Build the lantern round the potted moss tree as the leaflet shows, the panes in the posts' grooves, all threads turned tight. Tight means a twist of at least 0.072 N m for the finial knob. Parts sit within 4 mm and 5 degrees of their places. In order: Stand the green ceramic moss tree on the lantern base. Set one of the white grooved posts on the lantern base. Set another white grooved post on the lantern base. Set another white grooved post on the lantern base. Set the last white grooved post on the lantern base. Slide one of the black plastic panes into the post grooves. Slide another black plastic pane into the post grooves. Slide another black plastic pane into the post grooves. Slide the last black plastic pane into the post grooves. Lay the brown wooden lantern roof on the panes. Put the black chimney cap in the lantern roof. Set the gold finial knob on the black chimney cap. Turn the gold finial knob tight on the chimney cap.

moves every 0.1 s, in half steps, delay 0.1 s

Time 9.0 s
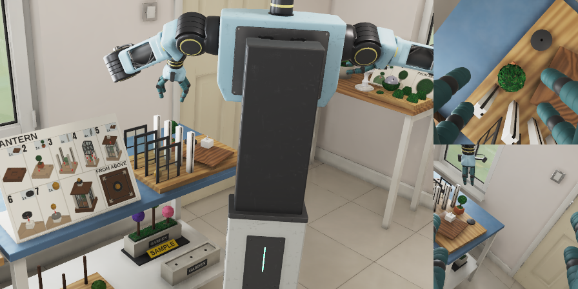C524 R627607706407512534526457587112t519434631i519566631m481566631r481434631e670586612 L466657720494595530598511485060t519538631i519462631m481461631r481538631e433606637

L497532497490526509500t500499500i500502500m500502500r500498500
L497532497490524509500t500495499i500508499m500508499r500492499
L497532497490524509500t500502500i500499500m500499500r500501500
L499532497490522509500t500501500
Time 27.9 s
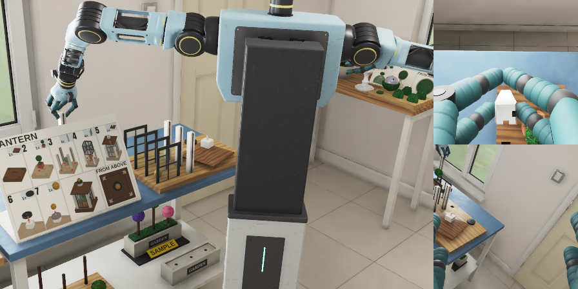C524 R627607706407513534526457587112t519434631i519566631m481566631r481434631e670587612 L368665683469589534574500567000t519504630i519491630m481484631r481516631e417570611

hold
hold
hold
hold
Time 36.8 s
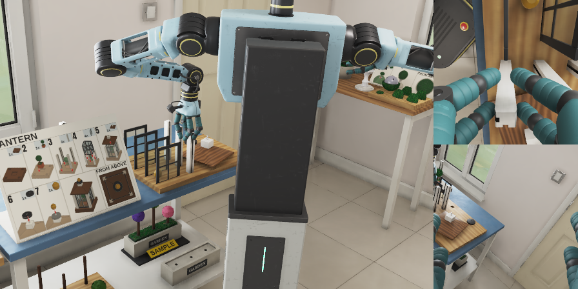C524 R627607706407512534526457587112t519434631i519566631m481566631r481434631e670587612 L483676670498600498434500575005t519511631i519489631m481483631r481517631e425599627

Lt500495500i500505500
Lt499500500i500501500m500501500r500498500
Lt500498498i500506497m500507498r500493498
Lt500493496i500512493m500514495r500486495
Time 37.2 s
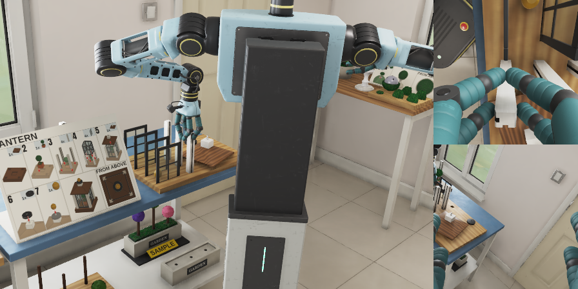C524 R627607706407512534526457587112t519434631i519566631m481566631r481434631e670587612 L483676670498600498434500575000t518507631i519493631m481483631r481517631e425599627

Lt500489494i500518490m500520492r500481492
Lt500492496i500513493m500515494r500485494
Lt500499500i500502499m500504499r500496499
Lt500501500i500501499m500503499
Li500501499r500496499
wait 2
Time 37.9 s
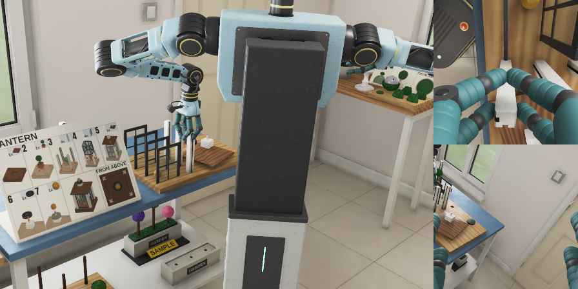C524 R627607706407512534526457587112t519434631i519566631m481566631r481434631e670587612 L483676670498600498434500575000t519507630i519493630m481484631r481516631e425599627

hold
hold
Lt500498500
hold
Li500502499
hold
Li500503499
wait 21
L499496497
L499476497
L499454497500504500500
L498430499500522500500
L499416497500542500500
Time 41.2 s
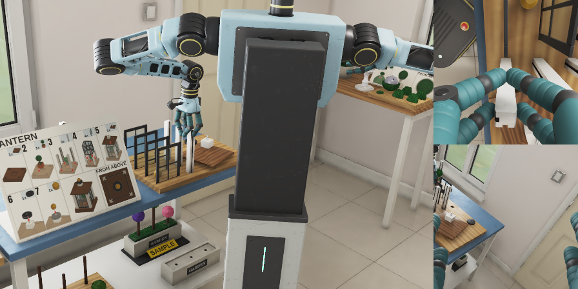C524 R627607706407512534526457587112t519434631i519566631m481566631r481434631e670587612 L483670670497600498436500577000t519507630i519493630m481484631r481516631e424596627

L501404498500562500500
L501396498498574499500
L501392498497580501500
L498390499497582501500
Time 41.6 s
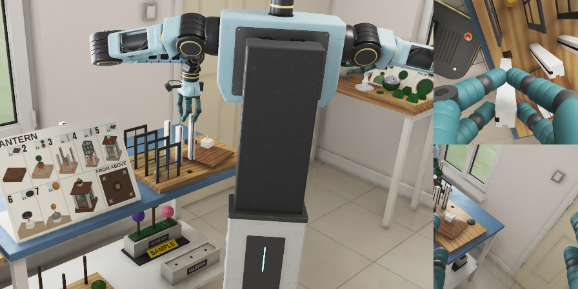C524 R627607706407512534526457587112t519434631i519566631m481566631r481434631e670587612 L483654670497600499468500595000t519507630i519494630m481484631r481516631e422590627

L492390504499584502500
L484392513500582500500
L461404537498576499500
L437420562498568499500
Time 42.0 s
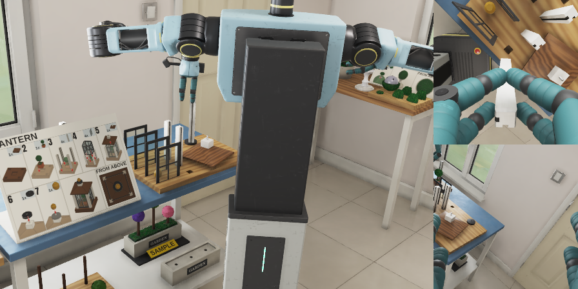C524 R627607706407512534526457587112t519434631i519566631m481566631r481434631e670587612 L481637672496600501513500599000t519507630i519494630m481484631r481516631e421584627

L414442584498560499500
L402460594500554500500
L394474598500552500500
L390484596502552501500
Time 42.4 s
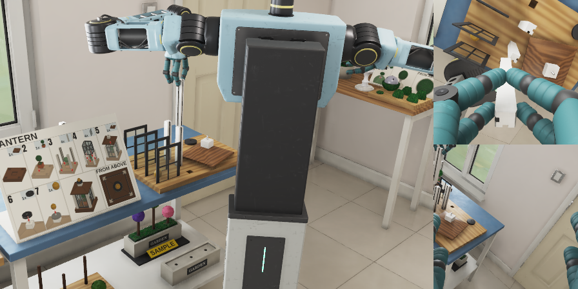C524 R627607706407512534526457587112t519434631i519566631m481566631r481434631e670587612 L466629687497600500544501590000t519507630i519494630m481484631r481516631e420582627

L387492593502554501500
L383500587502556501500
L379508581503562503500
L378516572503570503500
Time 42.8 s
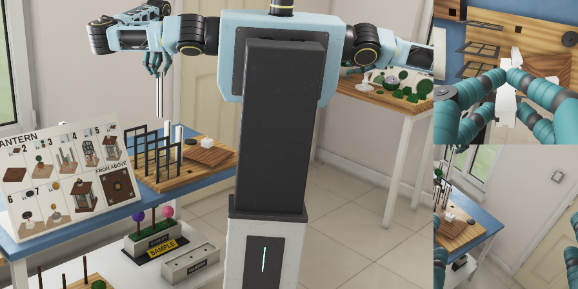C524 R627607706407512534526457587112t519434631i519566631m481566631r481434631e670587612 L448628701498600501569500572000t519507630i519494630m481484631r481516631e421583630

L380524554503576503500
L387532535502580501500
L400538512502582501500
L412544489504582501500
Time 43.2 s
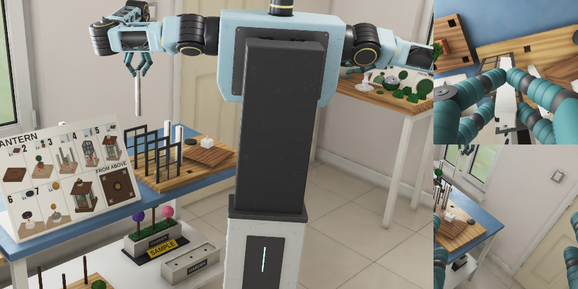C524 R627607706407512534526457587112t519434631i519566631m481566631r481434631e670587612 L430633709500600502593500537000t519507630i519494630m481484631r481516631e422584631

L427550467503582503500
L438556448503582503500
L453562430502582501500
L463566416500582500500
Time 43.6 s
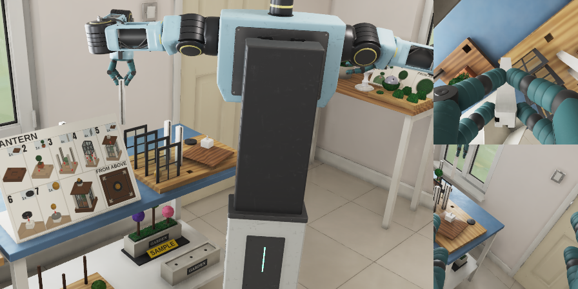C524 R627607706407512534526457587112t519434631i519566631m481566631r481434631e670587612 L419642703500600504600500492000t519507630i519494630m481484631r481516631e419581624

L474574408500582500500
L481580406500582500500
L491586414500582500500
L496586430500576500500
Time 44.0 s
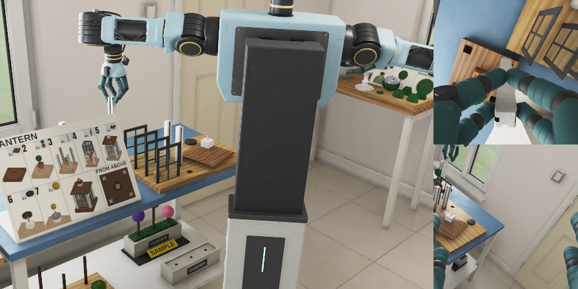C524 R627607706407512534526457587112t519434631i519566631m481566631r481434631e670587612 L416655688501600503586501448000t519507630i519494630m481484631r481516631e417574614

L498580452498560499500
L500566472498540499500
L498544487500522500500
hold
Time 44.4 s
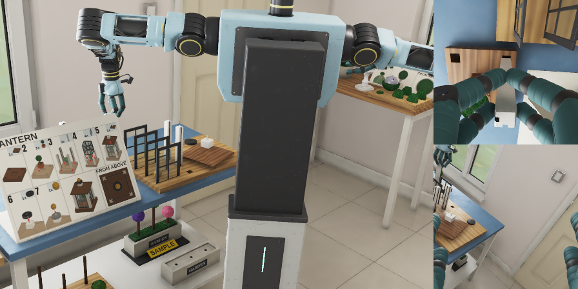C524 R627607706407512534526457587112t519434631i519566631m481566631r481434631e670587612 L416666682502600502568500427000t519507630i519494630m481484631r481516631e417574614

hold
hold
hold
hold
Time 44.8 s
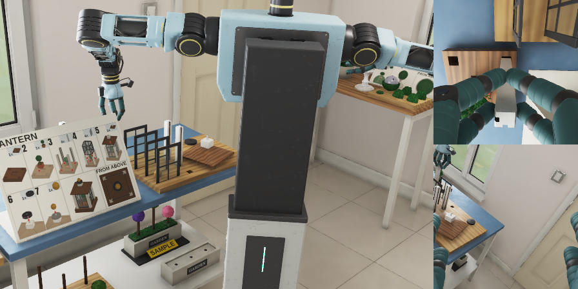C524 R627607706407512534526457587112t519434631i519566631m481566631r481434631e670587612 L416667682502600503567501426000t519507630i519494630m481484631r481516631e417575614

hold
hold
L503498499
hold
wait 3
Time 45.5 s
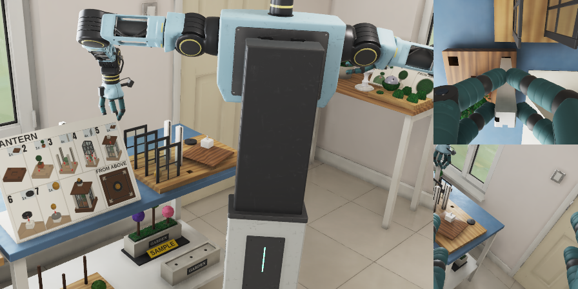C524 R627607706407512534526457587112t519434631i519566631m481566631r481434631e670587612 L416667682502600503567501426000t519507630i519494630m481484631r481516631e417575614

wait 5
L499500497500498500500
L499500496500492500500
L499504496
L499508496
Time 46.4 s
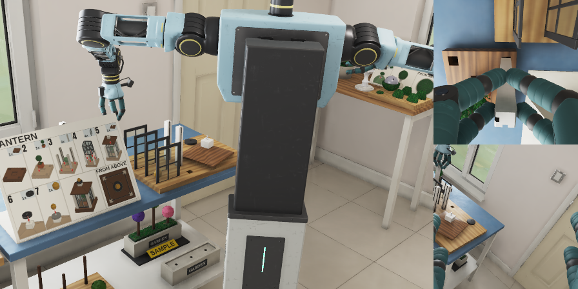C524 R627607706407512534526457587112t519434631i519566631m481566631r481434631e670587612 L416667682502600503568500427000t519507630i519494630m481484631r481516631e417575614

L501512496
L501514498
L501514498
L501514498
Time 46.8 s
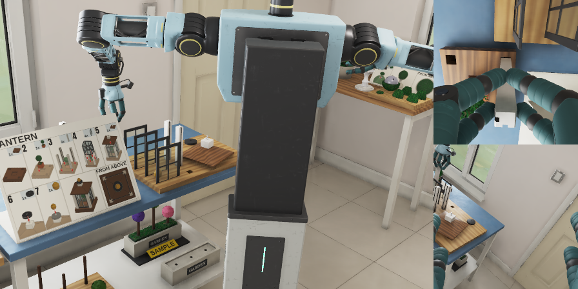C524 R627607706407512534526457587112t519434631i519566631m481566631r481434631e670587612 L416669682502600503570500428000t519507630i519494630m481484631r481516631e417576614

L501514498
L501514498
L499514497
L499514497
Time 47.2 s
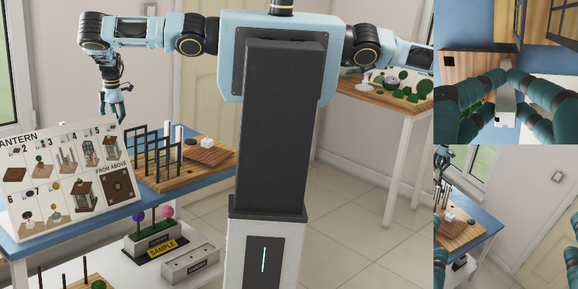C524 R627607706407512534526457587112t519434631i519566631m481566631r481434631e670587612 L416672682502600503570500428000t519507630i519494630m481484631r481516631e417577615

L501514498500498500500
L500514500
L500514500
L501510498498500499500
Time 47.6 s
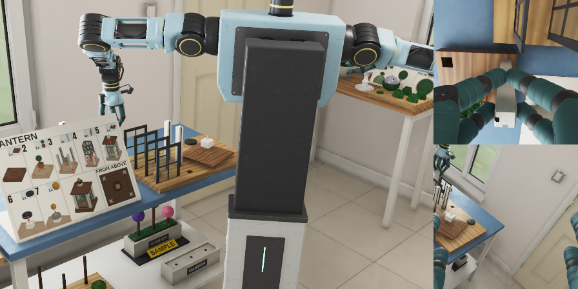C524 R627607706407512534526457587112t519434631i519566631m481566631r481434631e670587612 L416674682502600502570500429000t519507630i519494630m481484631r481516631e418579616

hold
hold
hold
hold
Lt500501500i500501500m500503499r500497499
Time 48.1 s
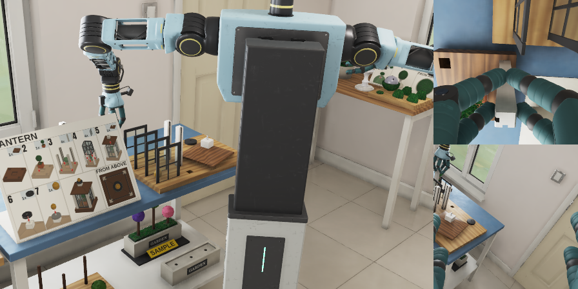C524 R627607706407512534526457587112t519434631i519566631m481566631r481434631e670587612 L416675682502600501570499429000t519507630i519493630m481484631r481516631e418579616

Lt500507501i500493501m500499500r500501500
Lt500514501i500486501m500494500r500505500
Lt500514500i500484501m500493500r500506500
Lt500510500r500506500
hold
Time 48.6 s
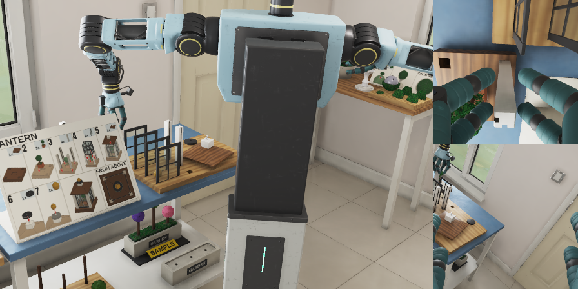C524 R627607706407512534526457587112t519434631i519566631m481566631r481434631e670587612 L416675682502600501570499429026t519521631i519479631m481478631r481522631e418579616

Lm500499500r500502500
hold
hold
L501474498
L504448499502500501500t500501500i500499500m500499500r500501500
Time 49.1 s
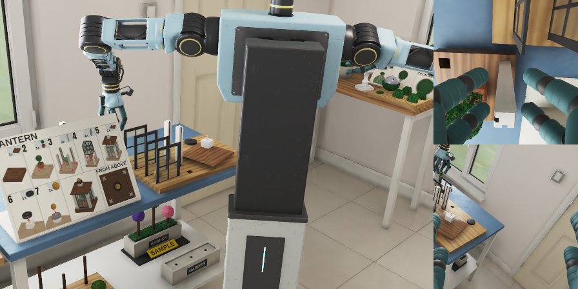C524 R627607706407512534526457587112t519434631i519566631m481566631r481434631e670587612 L416675682502600501570499429030t519523631i519477631m481477631r481523631e418579616

L527420501504502501500
L557410502506502502500
L590420505509502505500
L617438507511502506500
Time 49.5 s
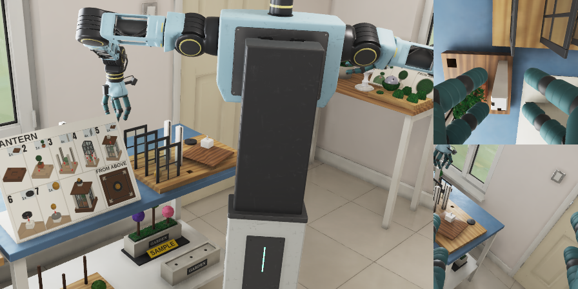C524 R627607706407512534526457587112t519434631i519566631m481566631r481434631e670587612 L423662683501600504569503428032t519524631i519476631m481476631r481524631e417572612

L633456510512502507500
L641470511511502504500
L643482512506502502500
L645494512501504498500
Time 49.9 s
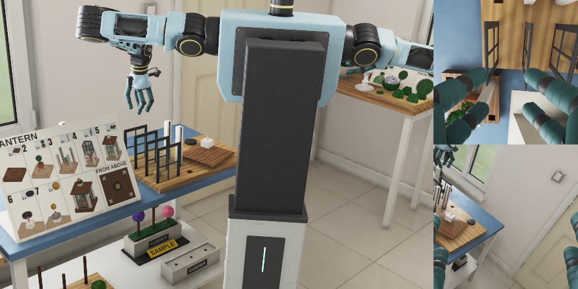C524 R627607706407512534526457587112t519434631i519566631m481566631r481434631e670587612 L445656685497599510568509428032t519524631i519476631m481476631r481524631e417573614

L643504512493504495500e516582566
L640514513490504492500
L634530513490504492500
L619546512489502494500
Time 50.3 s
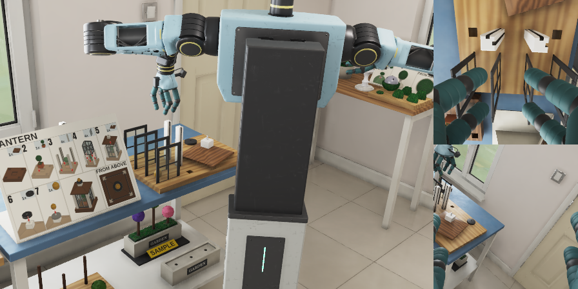C524 R627607706407513534526457587112t519434631i519566631m481566631r481434631e670587612 L467658687500600506567504426032t519524631i519476631m481476631r481524631e421587625

L587556506493502495500
L551556501
L522540499
hold
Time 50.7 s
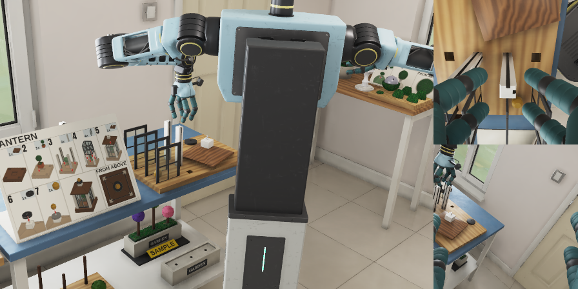C524 R627607706407512534526457587112t519434631i519566631m481566631r481434631e670587612 L479667689502600503567501425032t519524631i519476631m481476631r481524631e426596632

hold
hold
hold
L500518500
L500534500
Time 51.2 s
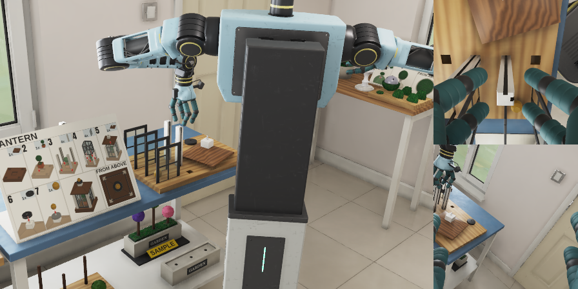C524 R627607706407512534526457587112t519434631i519566631m481566631r481434631e670587612 L479668689502600503566501425032t519524631i519476631m481476631r481524631e426597632

L501546498498500499500
L499544497
L499532497
hold
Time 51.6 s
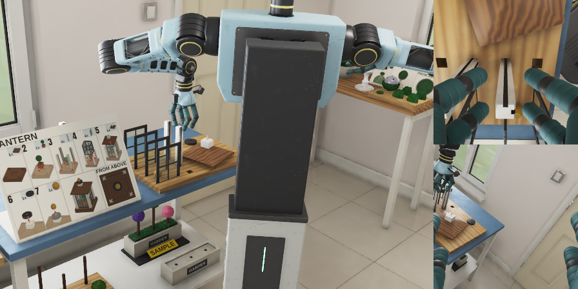C524 R627607706407512534526457587112t519434631i519566631m481566631r481434631e670587612 L479675689502600502567500425032t519524631i519476631m481476631r481524631e428600633

hold
Lt500495500i500506500m500505500r500495500
hold
Lt500495500m500505500r500495500
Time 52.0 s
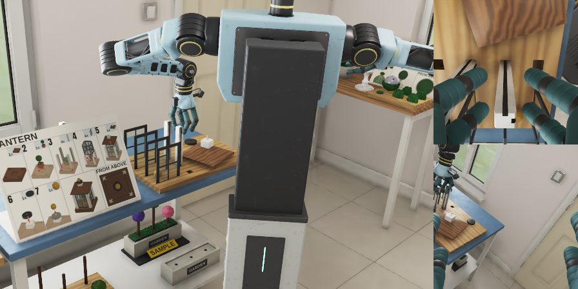C524 R627607706407512534526457587112t519434631i519566631m481566631r481434631e670587612 L479676689503600502566500425027t519522631i519478631m481478631r481523631e428600633

Lt500495500i500506500m500505500r500495500
Lt500495500i500506500m500505500r500495500
Lt500495500i500506500m500505500r500495500
Lt500494500i500506500m500505500r500495500
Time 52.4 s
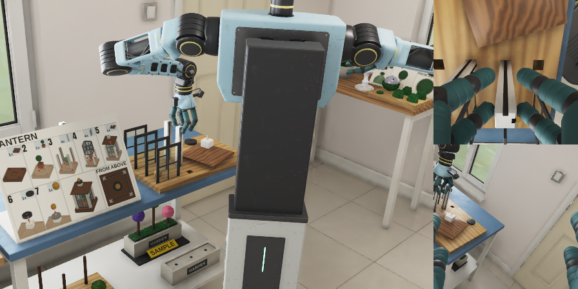C524 R627607706407512534526457587112t519434631i519566631m481566631r481434631e670587612 L479676689502600502566500425014t519516631i519485631m481483631r481517631e428600633

Lt500495500i500506500m500500499r500500499
Lt500494500i500506500
Lt500494500i500506500m500500499r500500499
Lt500494500i500505500
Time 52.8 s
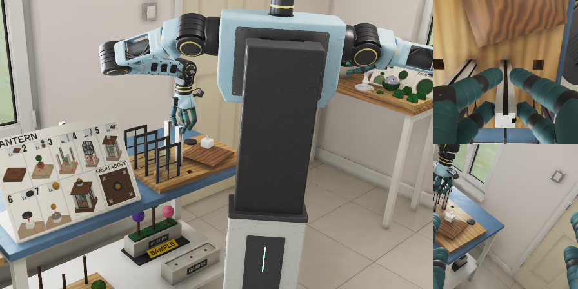C524 R627607706407512534526457587112t519434631i519566631m481566631r481434631e670587612 L479676689502600502566500425001t519509631i519491631m481483631r481518631e428600633

Lt500498499i500503498m500504499r500496499
Lt500496497i500509495m500510497r500490497
Lt500499498i500504497m500505498r500494498
L499496497m500504499
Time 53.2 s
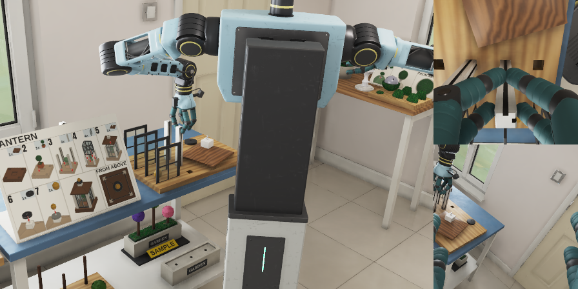C524 R627607706407512534526457587112t519434631i519566631m481566631r481434631e670587612 L479676689502600502566500425000t519507631i519494631m481484631r481516631e428600633

L499478497m500504499
L499454497500498500500r500496499
L499424497500490500500
L501400498501478498500
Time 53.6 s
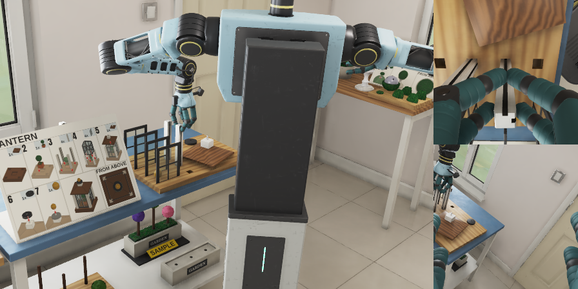C524 R627607706407512534526457587112t519434631i519566631m481566631r481434631e670587612 L479672689502600502567500426000t519507630i519494630m481483631r481516631e427598633

L499380497500468500500
L497368497500462500500
L485364495500458500500
L466368490500456500500
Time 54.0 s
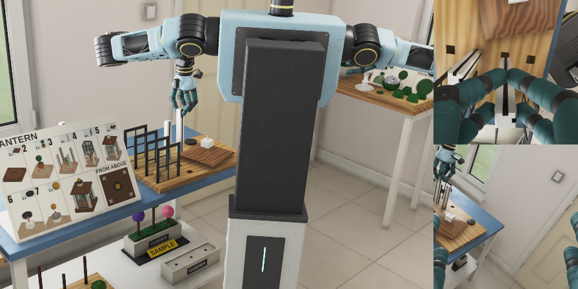C524 R627607706407512534526457587112t519434631i519566631m481566631r481434631e670587612 L479653689502600503578500438000t519507630i519494630m481484631r481516631e424591631

L437386479498456499500
L408406471498456499500
L387428465498456499500
L373444462497456501500
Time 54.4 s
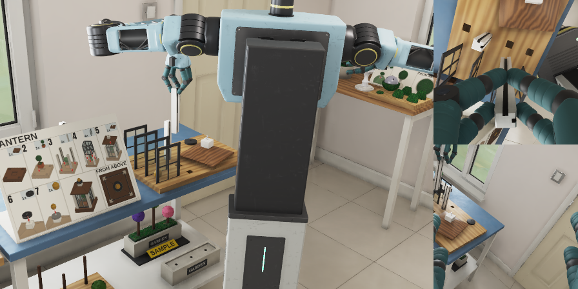C524 R627607706407512534526457587112t519434631i519566631m481566631r481434631e670587612 L469635686502600504591500459000t519507630i519494630m481484631r481516631e419579622

L367460462497456501500
L365472461499456502500
L363482461500456500500
L361490460500456500500
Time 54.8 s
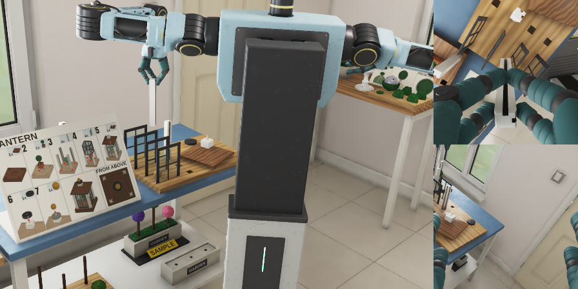C524 R627607706407512534526457587112t519434631i519566631m481566631r481434631e670587612 L448629680501600504598500482000t519507630i519494630m481484631r481516631e417564606

L359498459500456500500e513450435
L361504460499456502500
L362512458499456502500
L364520459499456502500
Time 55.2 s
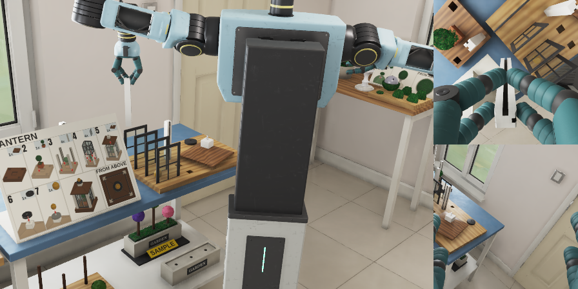C524 R627607706407512534526457587112t519434631i519566631m481566631r481434631e670587612 L425629674501600504600499507000t519507630i519494630m481484631r481516631e420557597

L366530459499456502500
L370538461499456502500
L373552462499456502500
L383568466499456502500
